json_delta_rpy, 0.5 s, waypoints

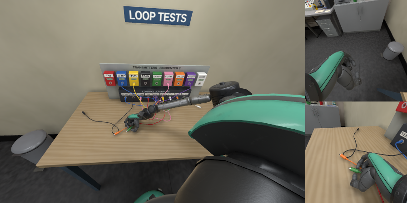R 462 -211 -1, -13 49 -86, 96 27 0, 9, tips 17 28 107, 18 60 106, 7 43 67, -9 40 58, -21 39 52. L 422 416 176, 37 -26 -89, -25 -95 17, 10, tips 18 -29 106, 18 -65 108, 6 -44 74, -10 -41 66, -22 -39 60. Base. Head -41 37. Camera 98 -56 559, 56 -52 -64, -65 -76 5

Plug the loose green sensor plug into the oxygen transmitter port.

{"right": {"position": {"x": -1.1, "y": 0.9, "z": -3.4}, "rotation": {"roll": 0.6, "pitch": 0.7, "yaw": 0.1}, "grip": 0.01, "thumb": {"thumb_x": 0.0, "thumb_y": 6.7, "thumb_z": -0.6}, "index": {"index_x": -0.4, "index_y": -2.8, "index_z": 2.2}, "middle": {"middle_x": -1.0, "middle_y": 0.0, "middle_z": 6.6}, "ring": {"ring_x": -0.7, "ring_y": 0.9, "ring_z": 7.6}, "little": {"little_x": -0.5, "little_y": 0.9, "little_z": 8.5}}, "left": {"position": {"x": 1.0, "y": -0.5, "z": -0.4}, "rotation": {"roll": 0.0, "pitch": 0.1, "yaw": 0.0}, "grip": 0.11, "thumb": {"thumb_x": 0.0, "thumb_y": -0.5, "thumb_z": 0.8}, "index": {"index_x": -0.1, "index_y": -0.4, "index_z": 0.1}, "middle": {"middle_x": 0.0, "middle_y": 0.5, "middle_z": 0.2}, "ring": {"ring_x": 0.0, "ring_y": -0.1, "ring_z": -0.6}, "little": {"little_x": 0.2, "little_y": 0.1, "little_z": 0.0}}, "base": {"forward": 0.1, "left": 0.0, "turn_left": 0.0}}
